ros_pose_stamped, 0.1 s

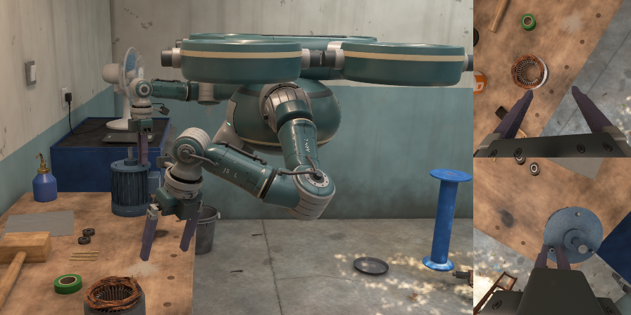R 397 -295 180, 0 1 -100, 49 -87 0, 17. L 277 348 178, 24 -19 -95, -80 -59 -8, 80. Camera 201 1247 612, -6 -96 -26, -100 6 2
right_pose: {position: {x: 0.3972, y: -0.2946, z: 0.1799}, orientation: {x: -0.968, y: -0.251, z: -0.002, w: 0.002}}
right_gripper: {position: 0.0168}
left_pose: {position: {x: 0.2774, y: 0.3481, z: 0.1783}, orientation: {x: 0.880, y: -0.450, z: 0.149, w: 0.030}}
left_gripper: {position: 0.0800}

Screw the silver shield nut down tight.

right_pose: {position: {x: 0.3972, y: -0.2946, z: 0.1799}, orientation: {x: -0.877, y: -0.481, z: -0.001, w: 0.003}}
left_pose: {position: {x: 0.2775, y: 0.3480, z: 0.1786}, orientation: {x: 0.880, y: -0.450, z: 0.149, w: 0.030}}
